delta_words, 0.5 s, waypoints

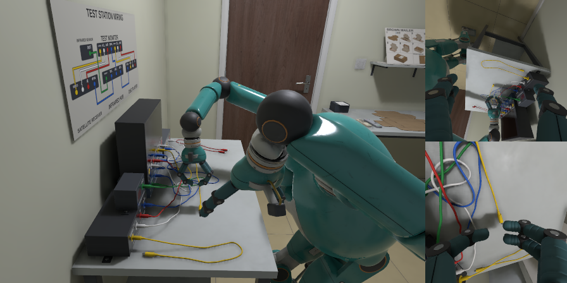R -40 528 845, 11 97 -20, 97 -15 -17, 20, tips 0 -19 129, 12 18 130, -12 18 130. L 70 315 433, -12 90 41, -97 -1 -26, 126, tips 0 75 145, 12 -74 147, -12 -74 147. Base. Camera 613, 1 38 92, 100 -4 0

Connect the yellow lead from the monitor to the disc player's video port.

R right 20 down 47 near 42 ccw 10 open 1t500500500i500501500m500500500 L right 0 B500500500
